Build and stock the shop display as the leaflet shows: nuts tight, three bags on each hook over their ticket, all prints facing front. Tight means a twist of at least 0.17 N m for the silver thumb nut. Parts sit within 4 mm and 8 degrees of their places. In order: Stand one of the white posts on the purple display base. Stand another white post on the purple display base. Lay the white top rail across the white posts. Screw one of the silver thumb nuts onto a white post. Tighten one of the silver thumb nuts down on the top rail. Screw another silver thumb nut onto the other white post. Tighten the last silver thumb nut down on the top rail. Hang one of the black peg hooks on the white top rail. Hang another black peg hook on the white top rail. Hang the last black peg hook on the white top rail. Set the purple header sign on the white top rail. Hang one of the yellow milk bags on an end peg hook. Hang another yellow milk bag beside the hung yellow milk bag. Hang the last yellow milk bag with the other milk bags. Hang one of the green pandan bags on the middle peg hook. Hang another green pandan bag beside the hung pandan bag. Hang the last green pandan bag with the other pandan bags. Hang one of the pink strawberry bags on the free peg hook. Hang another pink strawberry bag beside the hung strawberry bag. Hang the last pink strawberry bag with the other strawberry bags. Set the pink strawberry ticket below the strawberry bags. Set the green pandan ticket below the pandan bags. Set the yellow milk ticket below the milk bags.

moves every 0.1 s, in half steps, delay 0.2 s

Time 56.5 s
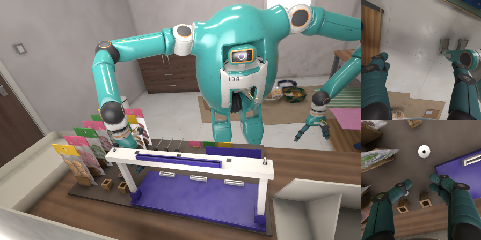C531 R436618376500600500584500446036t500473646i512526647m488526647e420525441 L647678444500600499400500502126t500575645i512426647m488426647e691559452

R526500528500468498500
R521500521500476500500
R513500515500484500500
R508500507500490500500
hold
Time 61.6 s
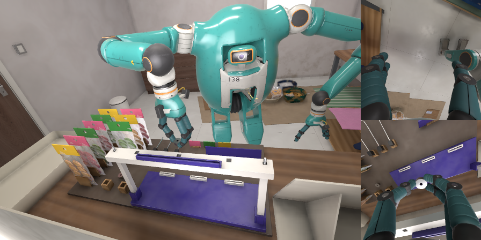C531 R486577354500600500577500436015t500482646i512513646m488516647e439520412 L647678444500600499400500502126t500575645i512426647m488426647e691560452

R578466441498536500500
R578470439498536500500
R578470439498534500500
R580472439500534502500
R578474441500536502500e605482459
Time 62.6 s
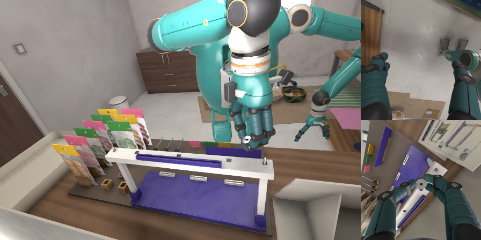C531 R525562325500600501527501404015t500482646i512514647m488516647e485515388 L647678444500600499400500502126t500575645i512426647m488426647e691559452

R498508472
R495506486
hold
hold
hold
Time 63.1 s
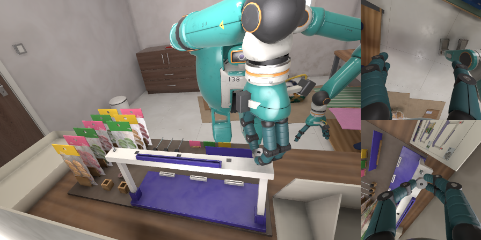C531 R527564318500600501522501403015t500483645i512514647m488516647e504516387 L647678444500600499400500502126t500575645i512426647m488426647e691559452

hold
R504500500
R508500501
R512500503
R514500503
R512502503
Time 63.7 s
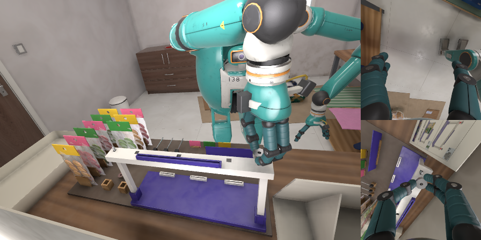C531 R528564318500600501522501402015t500483645i512514647m488516647e505516387 L647678444500600499400500502126t500575645i512426647m488426647e691559452

R512504503
R508506503
R504508500
R500508500
R500510500
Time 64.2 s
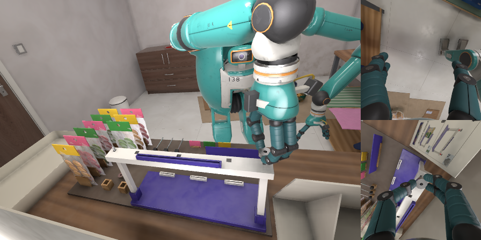C531 R531565318500600501522501403015t500483645i512514647m488516647e505517387 L647678444500600499400500502126t500575645i512426647m488426647e691559452

R500510500
R500510500
R500508500
hold
hold
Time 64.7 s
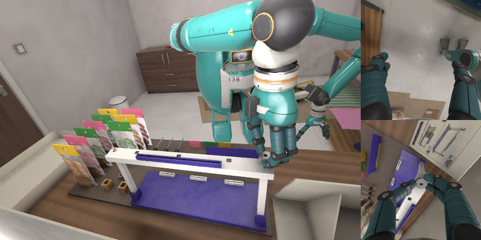C531 R531568318500600501522501403015t500483645i512514647m488516647e504518387 L647678444500600499400500502126t500575645i512426647m488426647e691559452

R500502500500522500500
R500502500500548500500t500513495i500490496m500487495
R500502500500572500500t500517493i500488495m500484494
R500502500498588500500
R500502498498596502500
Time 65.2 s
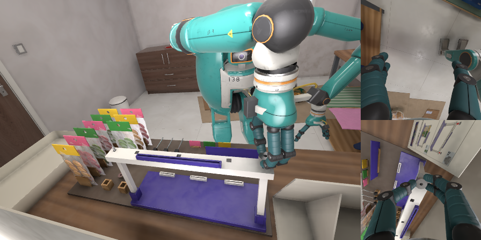C531 R531568318500600501499501400014t500483645i512513646m488516647e504519387 L647678444500600499400500502126t500575645i512426647m488426647e691559452

R498502498500598500500
R500500500500600500500e502494500
R500500500498600502500
R500500498498598502500
R500500498498598500500
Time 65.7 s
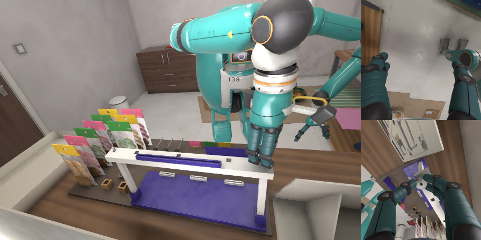C531 R531568318500600501421500439014t500483645i512512646m488516647e504518387 L647678445500600500400500502126t500575645i512426647m488426647e691560452

R500502500498598500500
R498502500498598500500
R498500500498600500500
R498500500500596500500
R500502500500580500500e508494503
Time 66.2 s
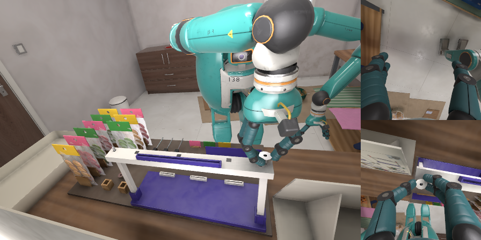C531 R530568318500600500403500525014t500483645i512512646m488516647e504519387 L647678444500600499400500502126t500575645i512426647m488426647e691559452

R500500500500560500500
R500500500498534502500
hold
hold
hold
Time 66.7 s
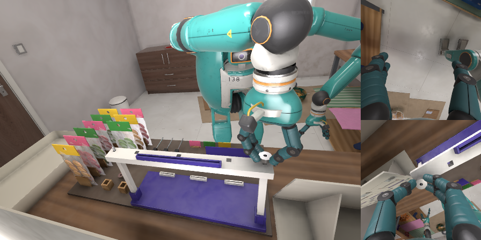C531 R530568318499600500431499573014t500483645i512512646m488516647e504518387 L647678444500600499400500502126t500575645i512426647m488426647e691559452

Rt500509497i500494498m500492497
Rt500499500i500499500m500499500
Rt500498500i500502500m500501500
Rt500497500i500503500m500503500
Rt500497500i500504500m500504500
Rt500494500i500509500m500507500
Rt500496500m500505500
Rt500498500
hold
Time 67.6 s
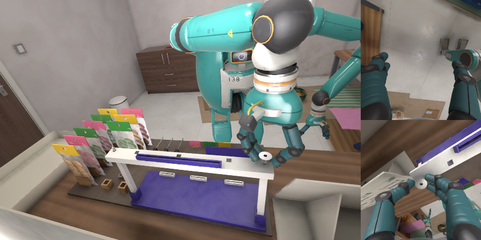C531 R530568318499600500431499572026t500477646i512519647m488521647e504518387 L647678444500600499400500502126t500575645i512426647m488426647e691559452

hold
hold
hold
R502500500502488500500
R502500500502464500500
R502500500500434500500
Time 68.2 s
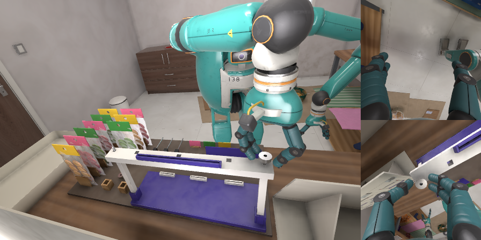C531 R530568318499600501429499570030t500476646i512523647m488523647e505518387 L647678444500600499400500502126t500575645i512426647m488426647e691559452

R500502500502410498500
R500502502502398498500
R502500502502392500500
R500500502502392500500
R502500502502392500500
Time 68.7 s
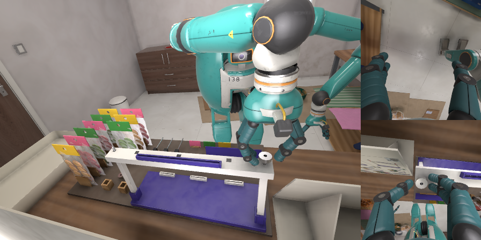C531 R531568318499600500400499507030t500476646i512523647m488523647e505519387 L647678444500600499400500502126t500575645i512426647m488426647e691559452

R498500502502392500500
R498500502502390500500e492494499
R498502500502392500500
R500500500502392500500
R500500500502392500500
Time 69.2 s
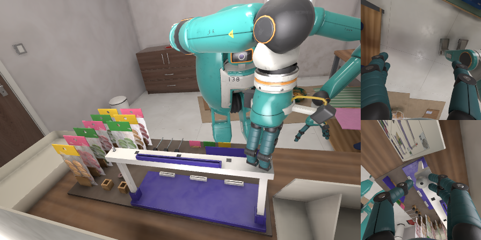C531 R530568319498600500450499413030t500476646i512523647m488523647e503518387 L647678444500600499400500502126t500575645i512426647m488426647e691559452

R498500500502392500500
R498500500502392500500
R500500500502390500500
R500500500502390500500
R498500500502392500500e496494500
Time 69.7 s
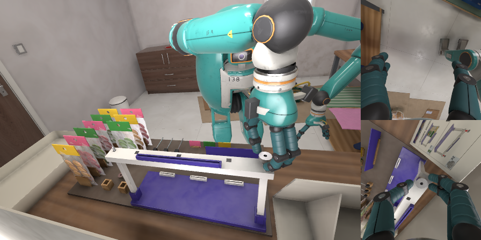C531 R530568319499600499547500412030t500476646i512523647m488523647e501519387 L647678444500600499400500502126t500575645i512426647m488426647e691559452

R498500500502392500500
R500498498502392500500
R500502498504392500500
R500500498502392500500
R500500500502390500500
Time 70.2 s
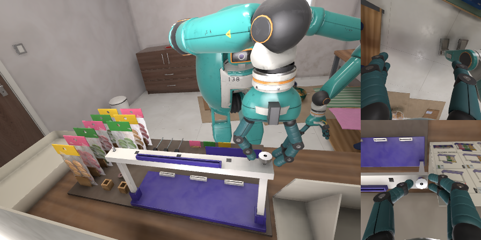C531 R530568318499600499600501493030t500476646i512523647m488523647e502519387 L647678444500600499400500502126t500575645i512426647m488426647e691559452

R500500498502392500500
R502500498502392500500
R502500498502392500500
R502500500502390500500e502494500
R502500500502390500500
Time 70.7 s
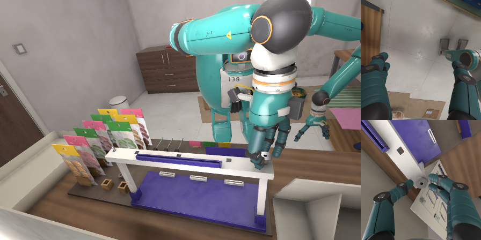C531 R530568318500600500559500581030t500476646i512523647m488523647e503519387 L647678444500600499400500502126t500575645i512426647m488426647e691559452

R500498500500402500500t500505500i500495500m500494500
R500500500500422500500
Rt500505500i500495500m500494500
R502502500500514500500t500505500i500495500m500494500
R500500500500560500500t500505500i500495500m500494500
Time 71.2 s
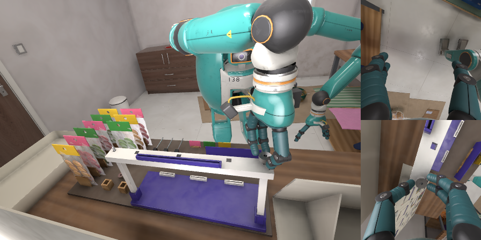C531 R530568318500600500488500599021t500480646i512519647m488518647e503519387 L647678444500600499400500502126t500575645i512426647m488426647e691559452

R500500500500590500500t500500499i500495500m500498499
R498500500498604500500t500504498i500498499m500496498
R498500500498608500500t500510496i500494498m500492497e492496501
R498500502498608500500t500517493i500491496m500487495
R500500502498608500500t500518493i500490496m500486495
